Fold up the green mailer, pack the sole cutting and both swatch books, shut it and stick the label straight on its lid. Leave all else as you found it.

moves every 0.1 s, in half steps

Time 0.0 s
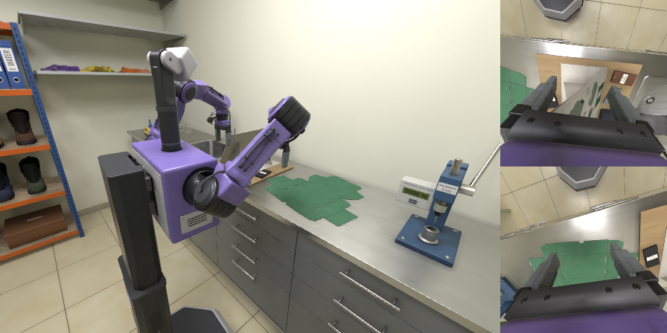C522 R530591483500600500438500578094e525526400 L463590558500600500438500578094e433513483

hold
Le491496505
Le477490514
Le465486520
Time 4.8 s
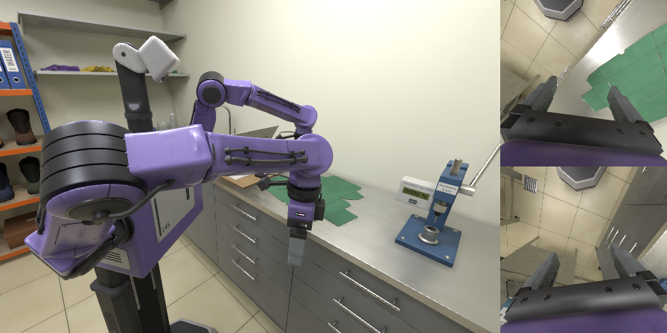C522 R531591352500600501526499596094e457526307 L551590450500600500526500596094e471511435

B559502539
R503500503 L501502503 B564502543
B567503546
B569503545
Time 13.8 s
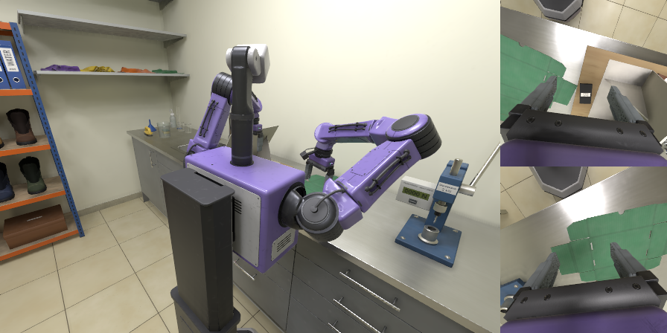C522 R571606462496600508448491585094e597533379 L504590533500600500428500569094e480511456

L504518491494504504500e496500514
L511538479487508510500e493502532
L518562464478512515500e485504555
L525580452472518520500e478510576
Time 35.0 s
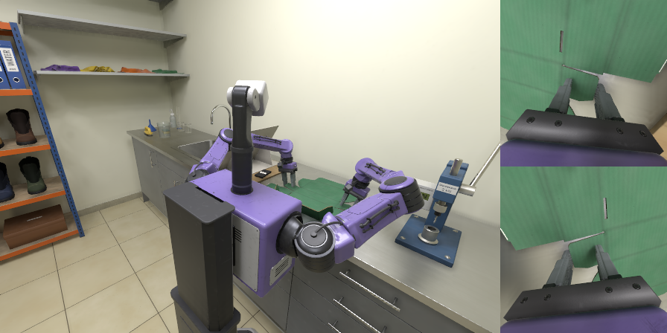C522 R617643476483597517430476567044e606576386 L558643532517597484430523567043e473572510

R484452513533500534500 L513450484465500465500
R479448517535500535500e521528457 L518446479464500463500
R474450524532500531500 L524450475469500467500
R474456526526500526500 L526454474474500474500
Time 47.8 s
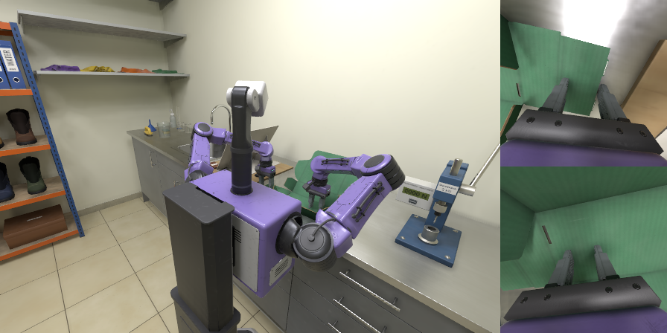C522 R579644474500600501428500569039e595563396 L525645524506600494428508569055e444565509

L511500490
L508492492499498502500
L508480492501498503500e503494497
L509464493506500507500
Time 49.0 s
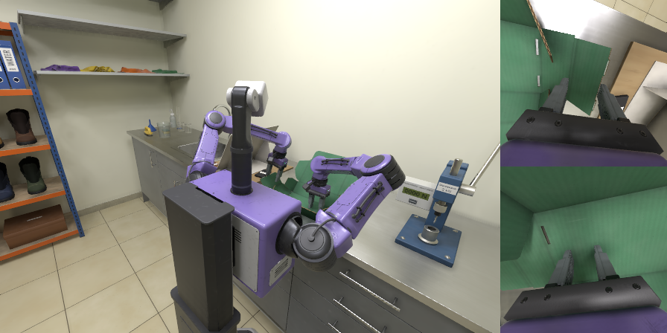C522 R579644474500600500428500569039e595563395 L532624518483597516430477567055e461550498

L539450465
L514480488
L481514518497500497491
L457544545491500490500
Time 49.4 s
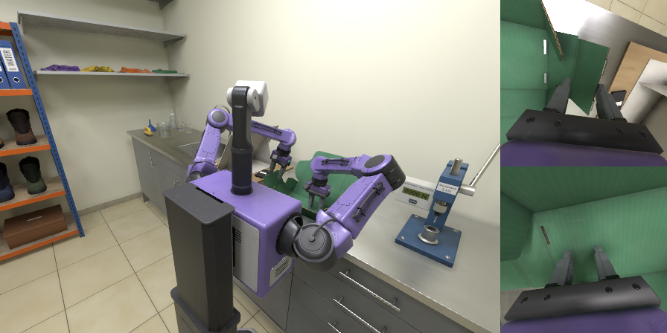C522 R579644474500600501428500569039e595563396 L534621516481597517430475567046e465547494

L447562553483500484488e421546557
L447570553477500477500
L450568550473500473489
L446552555473500473500
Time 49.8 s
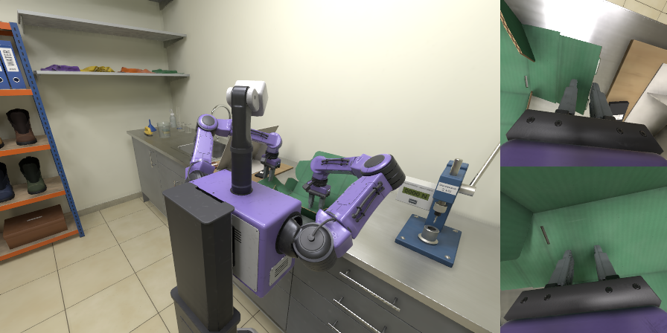C522 R579644474500600500428500569039e595563395 L525631524493600506428491569025e451555503

L442536558474500474481
L448534549479500478500
L463544536484500482500e438560523
L481552518486500487500
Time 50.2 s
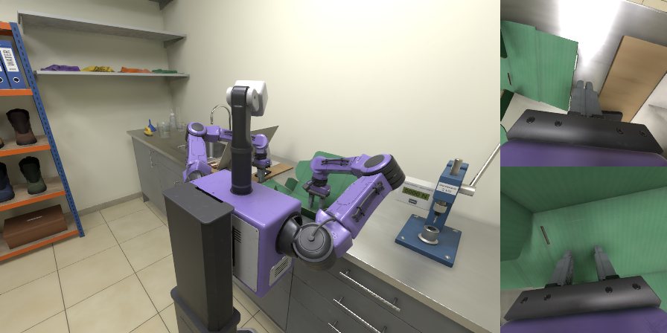C522 R579644474500600500428500569039e595563395 L518637532506600494428508569003e438565508

L496552505489500491500
L503542499
L505530498497500497500
L505518498499500497500
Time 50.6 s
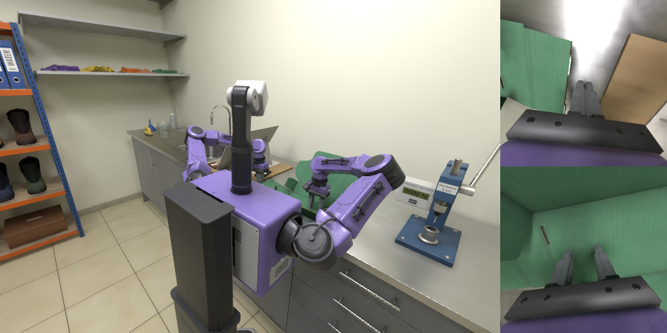C522 R579644474500600500428500569039e595563395 L518644532509599490428513568003e436570510

L503508499
hold
hold
hold
L512492488486500487500
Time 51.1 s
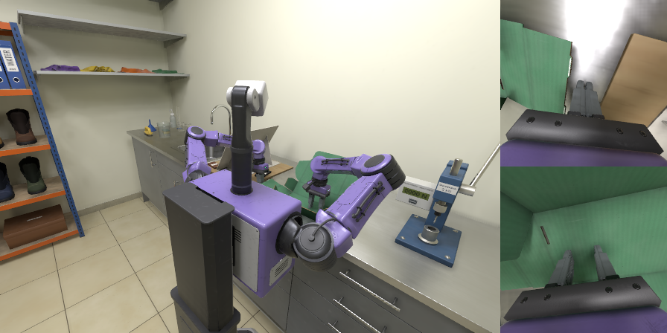C522 R579644474500600500428500569039e595563396 L518644531510599490428514568003e435570510

L523480477474502475500
L524464475475502476500
L523450477
L529430473490500489500
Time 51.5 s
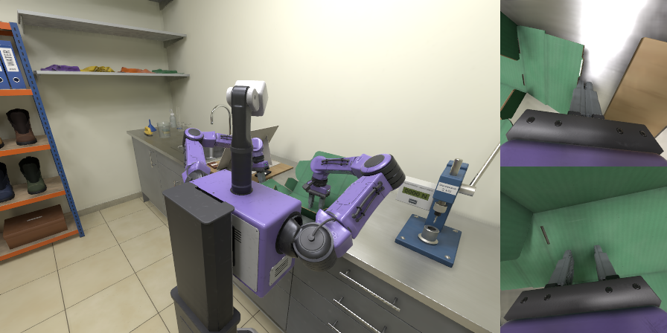C522 R579644474500600500428500569039e595563395 L520641528520596480431528567003e432572510

L540416463487500486500e501486494
L555412449485500485500e511482494
L566414437487500486500e525474493
L571426432e536466492
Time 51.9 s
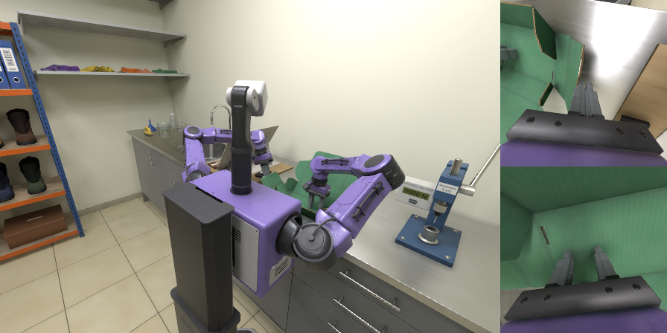C522 R579644474500600500428500569039e595563395 L528626522527592473434538564003e434569509

L571440431495500496506
L572456429496500498500
L575470428495500496507
L578486425493500495500
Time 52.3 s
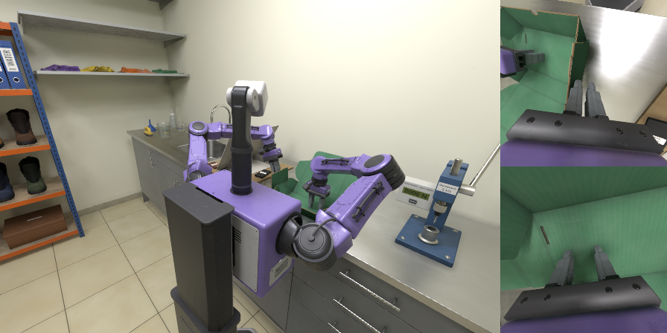C522 R579644474500600500428500569039e595563396 L539618511529591471434541563011e442563507

L578498425492500492500
L576514424491500492500e554496501
L572524429491500492500
L554524445492500492500
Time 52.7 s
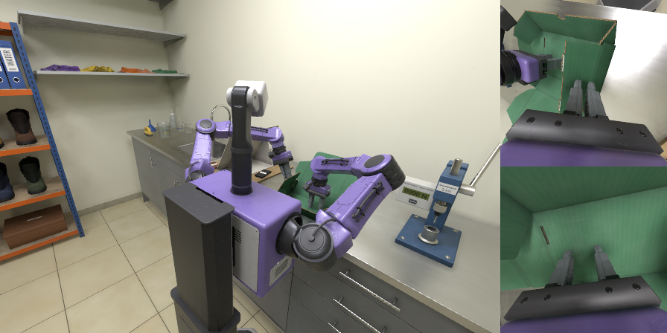C522 R579644474500600500428500569039e595563396 L551619499533589468436546562011e450561507

L530514471497500497500
L484492517503500503500
L442474560509500508500
L410476592512500512500e435504498
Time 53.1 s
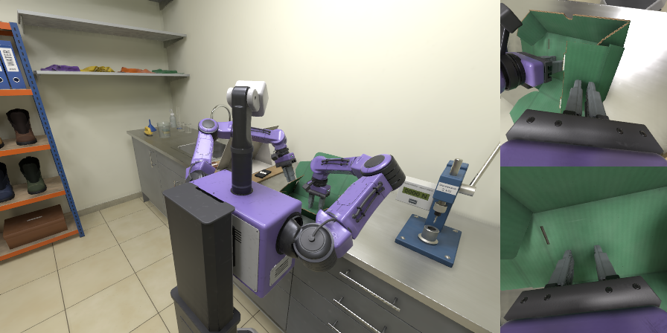C522 R579644474500600500428500569039e595563396 L552619498533589468436545562011e451560507

L396492605513500514500e429514502
L396516605513500514500e431524507
L402530601512500514500e438528508
L407530595510500511500e443528506
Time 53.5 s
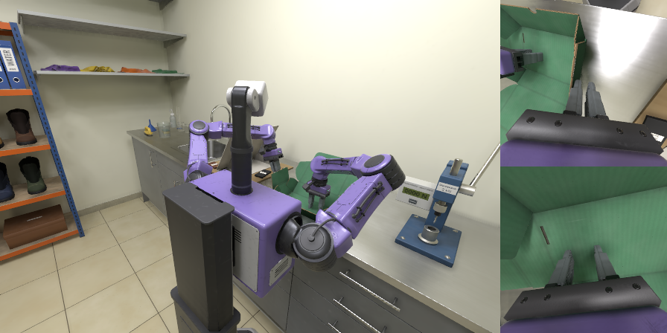C522 R579644474500600500428500569039e595563395 L536619514526593474433537564011e440563507

L418516584510500511500e456520501
L454474546515500515500e492484488
L498434504521500522500e533446473
L545420456521500522500e570424463
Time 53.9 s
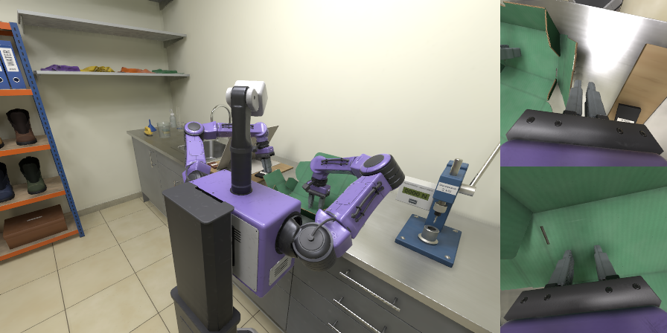C522 R578644474500600500428500569039e595563395 L526617523520596481431528567011e437562506

L578428425518500519505e592424459
L600456404509500510500
L610478393502500501511
L610506393495500496500
